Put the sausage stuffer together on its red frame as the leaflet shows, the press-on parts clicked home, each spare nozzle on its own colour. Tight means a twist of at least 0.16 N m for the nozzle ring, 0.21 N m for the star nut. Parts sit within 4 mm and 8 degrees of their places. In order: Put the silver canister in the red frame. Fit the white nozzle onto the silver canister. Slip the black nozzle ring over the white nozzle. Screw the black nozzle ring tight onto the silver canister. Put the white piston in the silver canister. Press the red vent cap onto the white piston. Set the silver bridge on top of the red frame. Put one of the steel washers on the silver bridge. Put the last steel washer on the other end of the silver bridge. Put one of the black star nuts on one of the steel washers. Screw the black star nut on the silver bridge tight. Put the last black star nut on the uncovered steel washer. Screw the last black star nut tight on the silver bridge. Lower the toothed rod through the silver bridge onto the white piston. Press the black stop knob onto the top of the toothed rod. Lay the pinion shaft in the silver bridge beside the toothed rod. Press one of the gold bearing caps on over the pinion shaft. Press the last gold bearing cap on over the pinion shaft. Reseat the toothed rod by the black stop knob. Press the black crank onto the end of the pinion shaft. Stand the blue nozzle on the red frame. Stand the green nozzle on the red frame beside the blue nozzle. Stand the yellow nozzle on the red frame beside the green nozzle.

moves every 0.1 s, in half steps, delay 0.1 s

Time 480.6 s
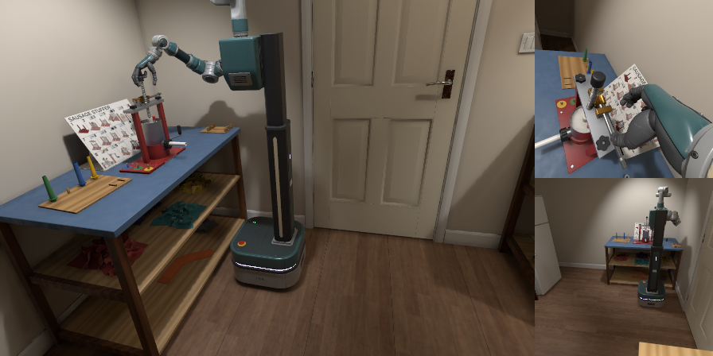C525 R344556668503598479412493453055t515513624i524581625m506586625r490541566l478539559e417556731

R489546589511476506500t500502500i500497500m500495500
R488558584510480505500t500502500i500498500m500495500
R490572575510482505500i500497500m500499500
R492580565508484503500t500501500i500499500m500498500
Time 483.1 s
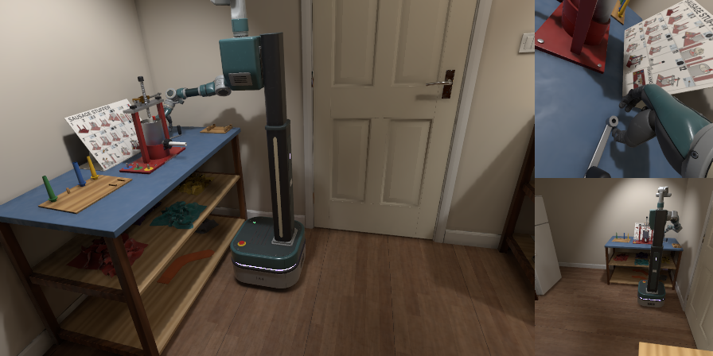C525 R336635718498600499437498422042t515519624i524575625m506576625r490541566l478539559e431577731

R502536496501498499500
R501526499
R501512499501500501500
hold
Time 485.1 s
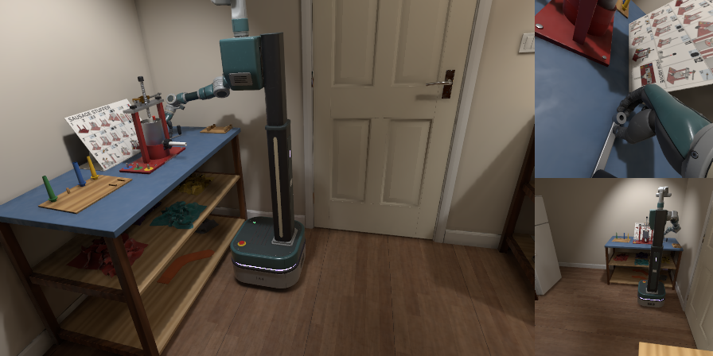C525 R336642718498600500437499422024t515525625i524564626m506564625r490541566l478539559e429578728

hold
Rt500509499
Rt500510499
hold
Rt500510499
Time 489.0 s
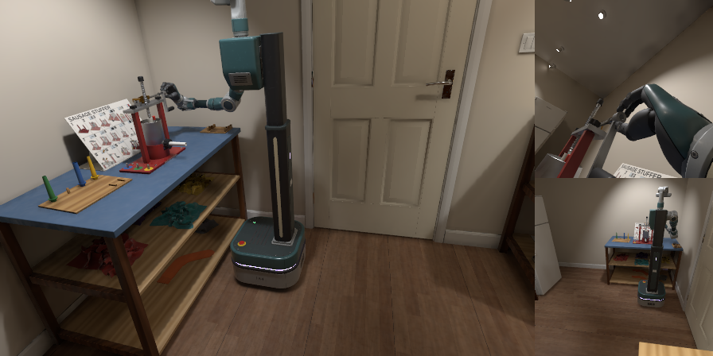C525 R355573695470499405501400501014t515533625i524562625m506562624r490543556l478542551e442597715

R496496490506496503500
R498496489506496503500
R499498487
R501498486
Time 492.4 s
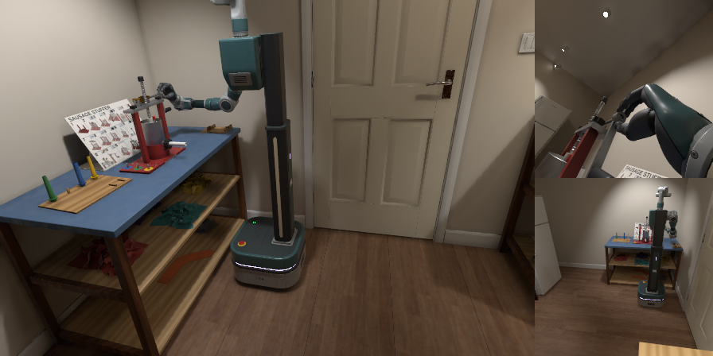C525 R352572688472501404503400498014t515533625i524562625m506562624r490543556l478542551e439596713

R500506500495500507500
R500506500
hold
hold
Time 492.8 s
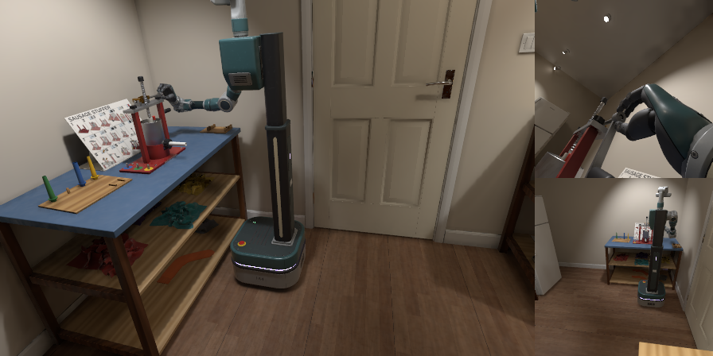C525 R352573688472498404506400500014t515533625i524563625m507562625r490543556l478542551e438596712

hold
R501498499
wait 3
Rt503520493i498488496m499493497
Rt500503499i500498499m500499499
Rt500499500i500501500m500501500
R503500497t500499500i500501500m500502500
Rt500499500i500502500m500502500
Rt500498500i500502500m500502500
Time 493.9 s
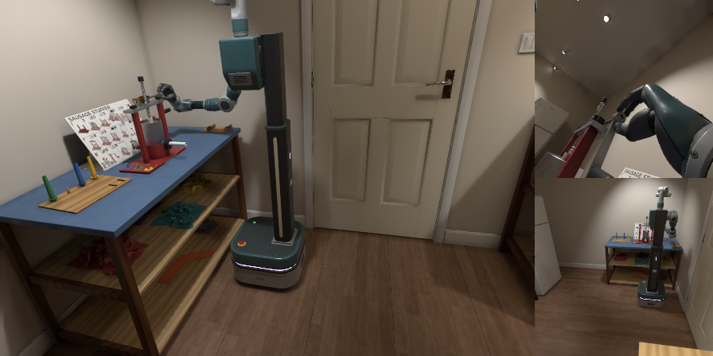C525 R352573688472498404506400500019t515530625i525565626m506564625r490543556l478542551e438596712

Rt500492499i499507500m500507500r500499502l500499502
Rt500490499i499508499m500509500r500499504l500499503
Rt500493500i499505500m500506501r501497505l501498506
Rt500497500r500499506l500499504
R503498506l500500503
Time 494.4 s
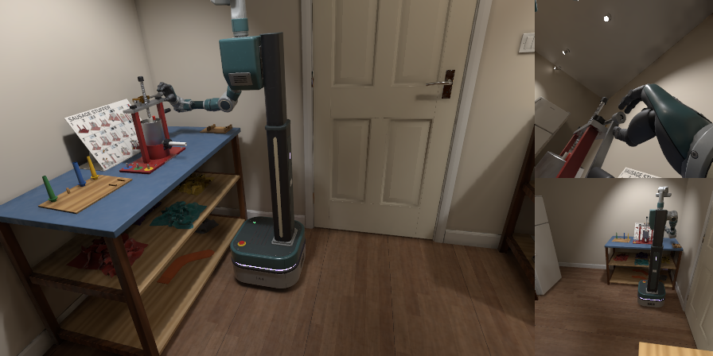C525 R352574688472498404506400500036t515521624i524572625m506572625r490541560l478540554e438596712

R509498527r500501503l500500502
R519500545496500496500r500500502
R535500547486502488500m500501500r500500502
R554500540484504477500l501500501e565536497
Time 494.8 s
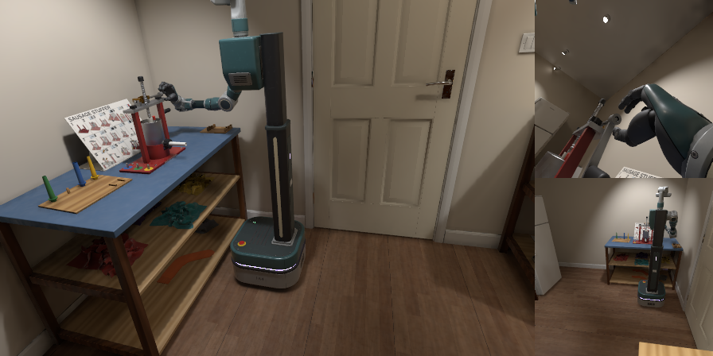C525 R354574694472498404505400501036t515521624i524572626m506572626r490541564l478540558e439595714

R579500536496506469500r500500501e605546504
R595500529511510465500e633538527
R600498522526516463500l500499501e648518546
R592496511533522464500e647496550
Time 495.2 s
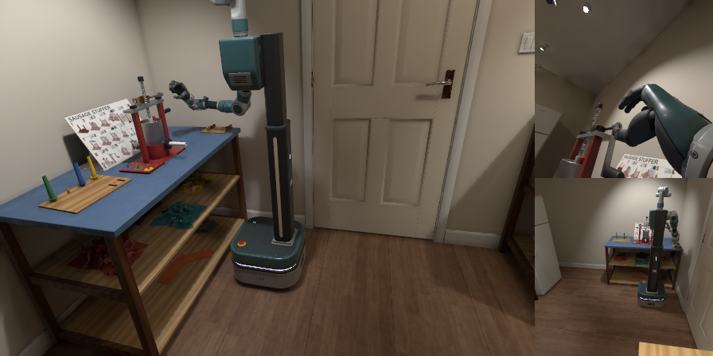C525 R369574702467502406484401504037t515521624i524572626m506573626r490540566l479540559e460604716

R576492503535526467500
R561490498535530470500
R550490495531534471500
R540490493524532475500
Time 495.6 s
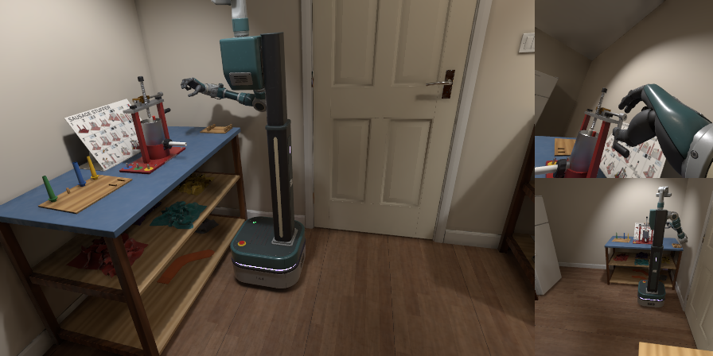C525 R385574705454534418459410486037t515521624i524572626m506573626r490540566l478539560e489601726

R531492493518524481500
R519494494510516488500
R509496495506508495500
hold
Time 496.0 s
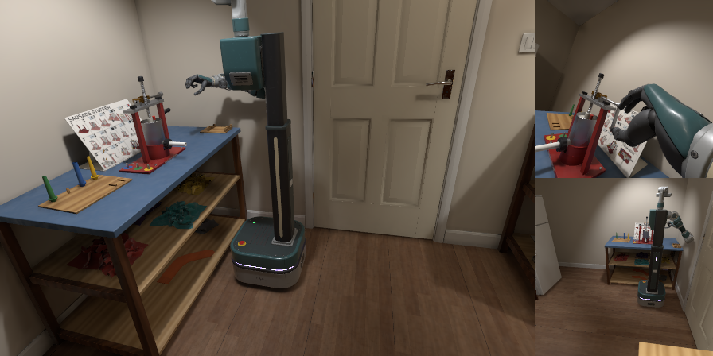C525 R391573705447552433443420484037t515521624i524572626m506573626r490540566l478539560e506593732

R500500497500500500500
hold
hold
hold
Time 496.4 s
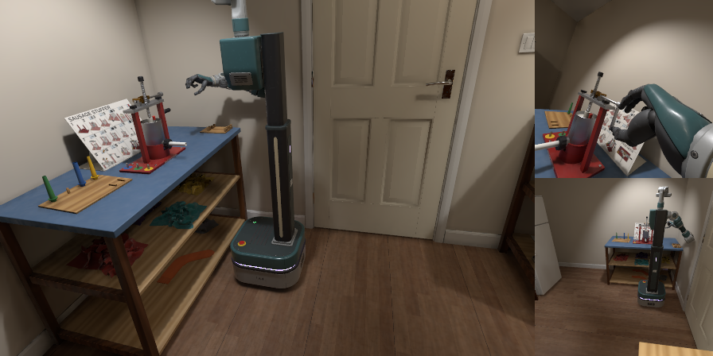C525 R391573704446552434442420484037t515521624i524572626m506573626r490540566l478539560e507592732

R500500494
hold
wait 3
B500504500
B499510500
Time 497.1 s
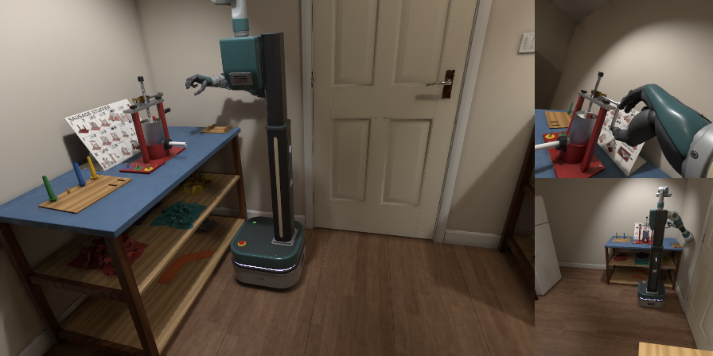C525 R391573704446552434442420484037t515521624i524572626m506573626r490540566l478539560e506592732

B499517500
B498523500
B498528500
B497534500
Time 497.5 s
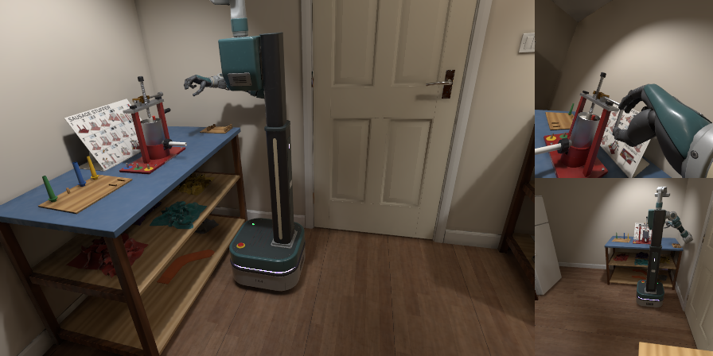C525 R390573698446552434442420484037t515521624i524572626m506573626r490540566l478539560e505592726

B497540500
B496545500
B496549500
B496554500
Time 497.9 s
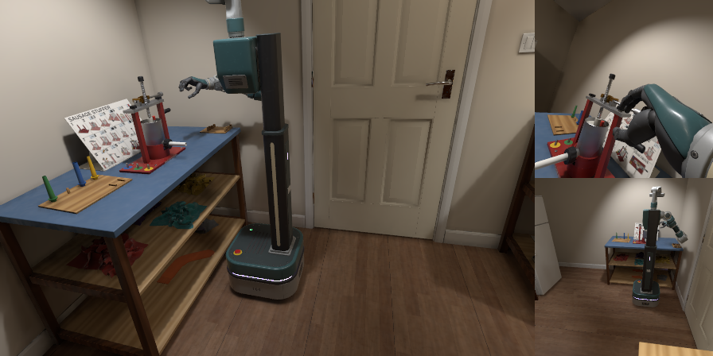C525 R386573682446552434442420484037t515521624i524572626m506573626r490540566l478539560e502592710

B496559500
B496562500
B495565500
B495568500
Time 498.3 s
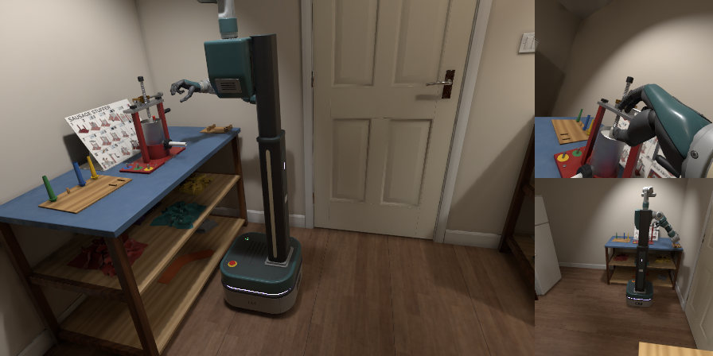C525 R381573658446552434442420484037t515521624i524572626m506573626r490540566l478539560e496592686

B494571500
B494573500
B494574500
B495575500
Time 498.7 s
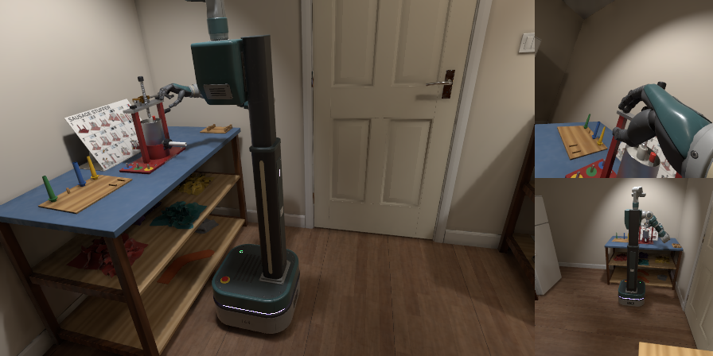C525 R375573629446552434442420484037t515521624i524572626m506573626r490540566l478539560e490592657

B495575500
B494575500
B494575500
B494574500
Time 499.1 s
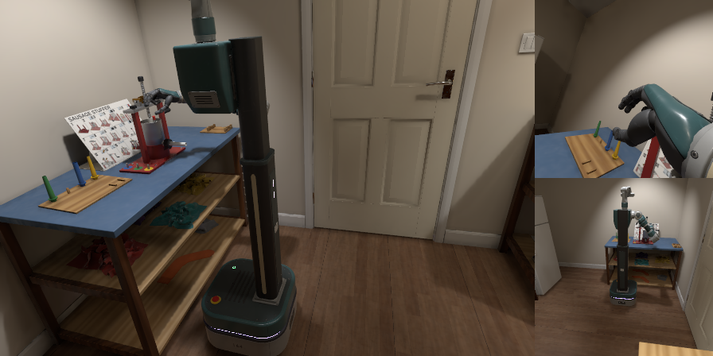C525 R368573598446552434442420484037t515521624i524572626m506573626r490540566l478539560e483592626

B495572500
B495569500
B495566499
B495563499
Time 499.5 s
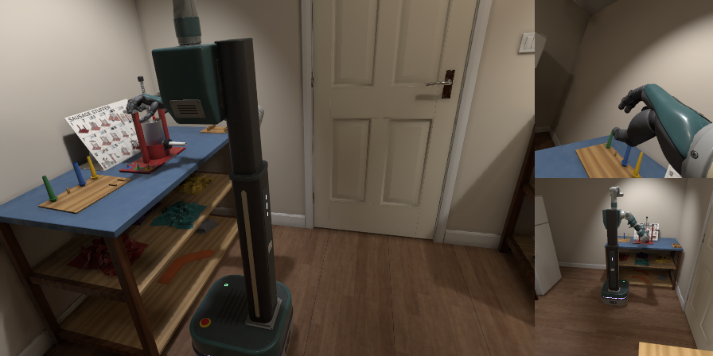C525 R361573568446552434442420484037t515521624i524572626m506573626r490540566l478539560e476592596

B495560500
B496556501
B496552500
B497547500
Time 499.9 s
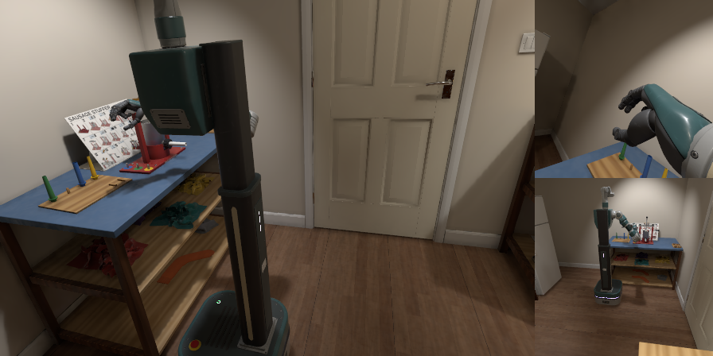C525 R356573543446552434442420484037t515521624i524572626m506573626r490540566l478539560e471592571

B497542500
B497536500
B497531500
B498525500
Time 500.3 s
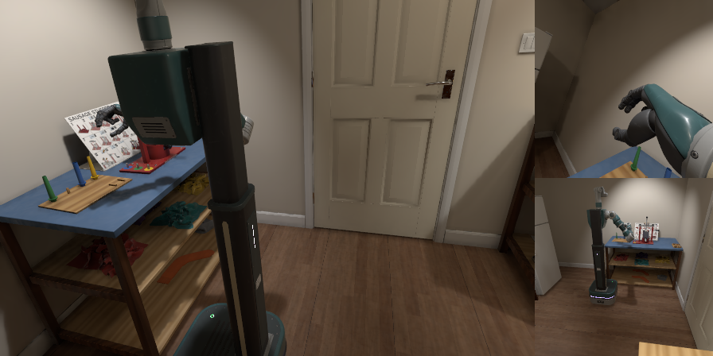C525 R351573525446552434442420484037t515521624i524572626m506573626r490540566l478539560e467592553

B499519500
B499512500
B499506500
hold
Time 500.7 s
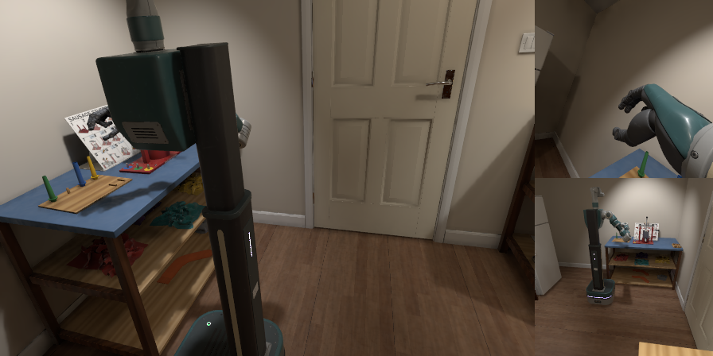C525 R350573516446552434442420484037t515521624i524572626m506573626r490540566l478539560e465592544

hold
hold
hold
hold
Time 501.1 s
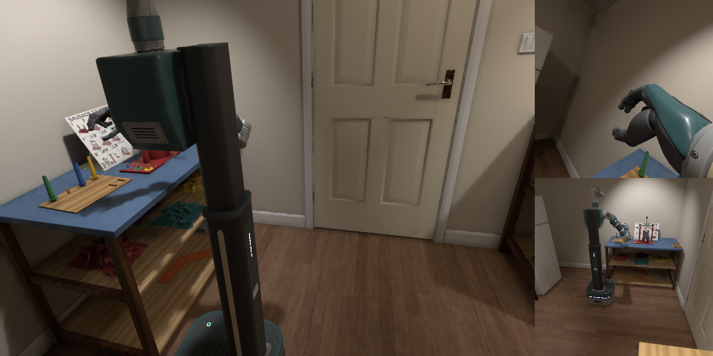C525 R350573516446552434442420484037t515521624i524572626m506573626r490540566l478539560e465592544

E493489
E478464
E460434
E447413
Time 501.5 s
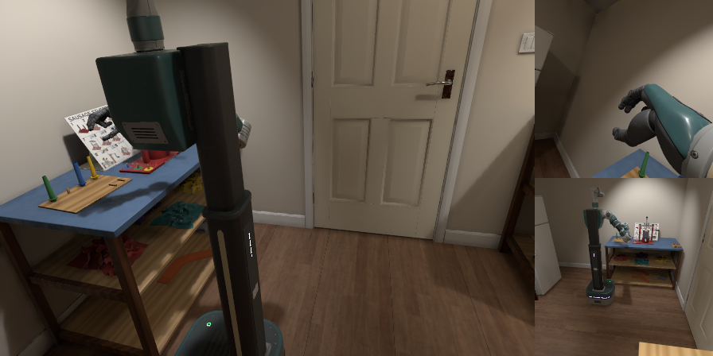C525 R350573516446552434442420484037t515521624i524572626m506573626r490540566l478539560e465592544

E447413
E460436
hold
hold
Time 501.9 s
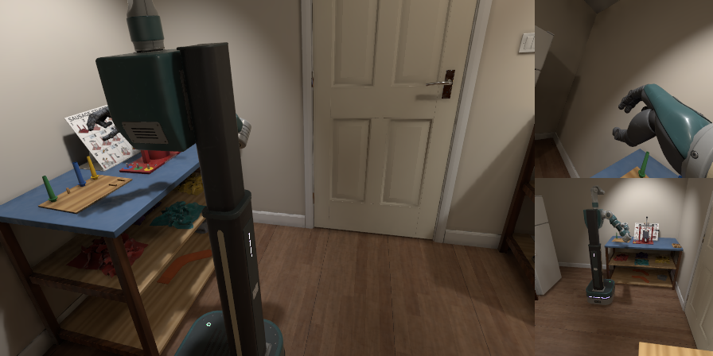C525 R350573516446552434442420484037t515521624i524572626m506573626r490540566l478539560e465592544

hold
hold
hold
hold
R485508509503506495500
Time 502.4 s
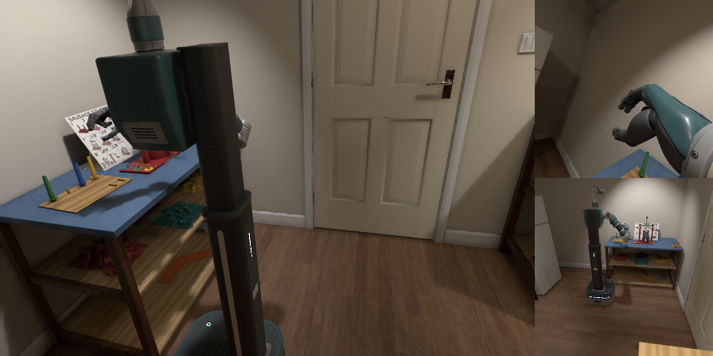C525 R350573516446552434442420484037t515521624i524572626m506573626r490540566l478539560e465592544

R466516524508512486500
R446526537511516479500
R434532546513520475500
R425536553515524472500
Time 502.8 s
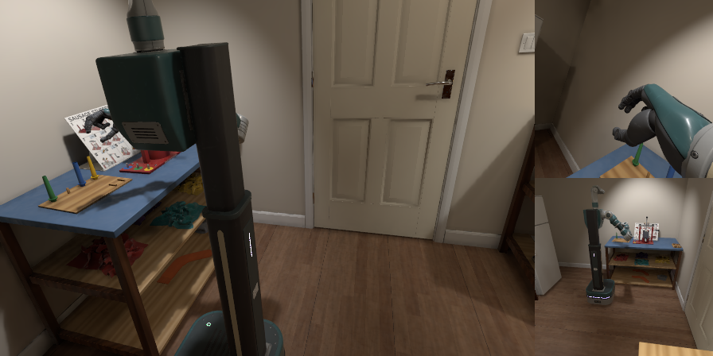C525 R343577521447560440434426485037t515521624i524572626m506573626r490540566l478539560e462588550

R424538554516526470500
R423538556519526469500
R423538556519528469500
R422538558519528469500
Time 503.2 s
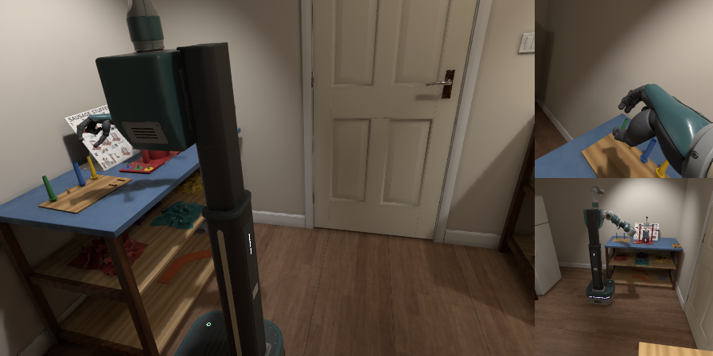C525 R327586533453576456418444490037t515521624i524572626m506573626r490540566l478539560e449577563

R421538555517528468500
R420538554518528467500
R420538554520528468500
R419540556520528468500
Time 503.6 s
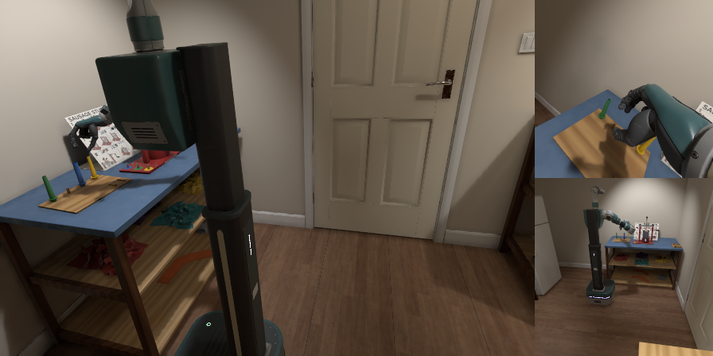C525 R310595546466590474406465502037t515521624i524572626m506573626r490540566l478539560e430576564

R420540554518528467500
R422538550518528467500
R428536545519526469500
R443528535516520477500
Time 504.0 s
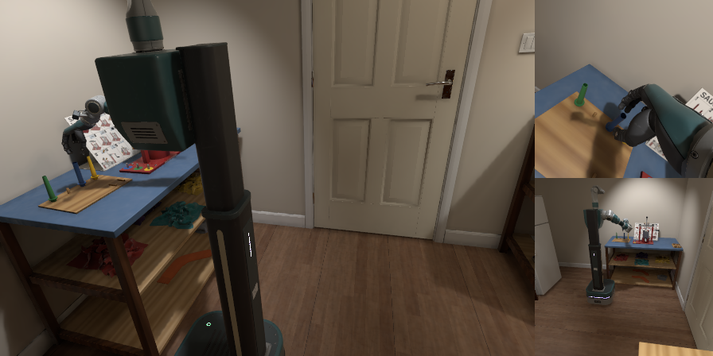C525 R294604559486598490402488518037t515521624i524572626m506573626r490540566l478539560e406574558

R462518524512514484500
R482508510506508490500
hold
hold
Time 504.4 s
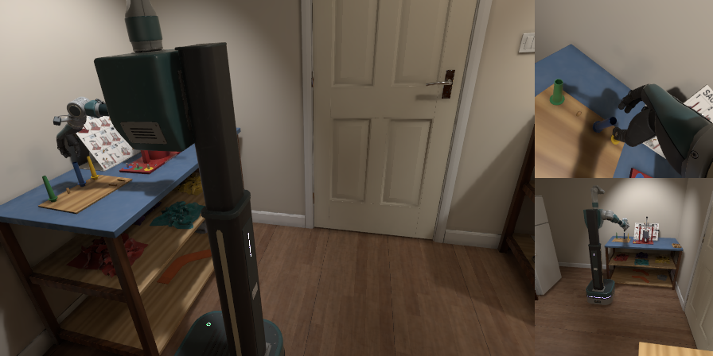C525 R285609565499600498404499528037t515521624i524572626m506573626r490540566l478539560e392569551

R502500497502500501500
R502502497
R500514496
R500526496
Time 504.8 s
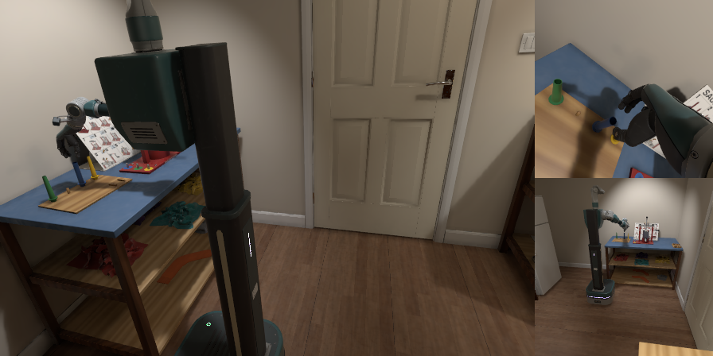C525 R285609565499600499404499528037t515521624i524572626m506573626r490540566l478539560e392569551

R501538494501500503500
R503542495
R502538497
R501526498
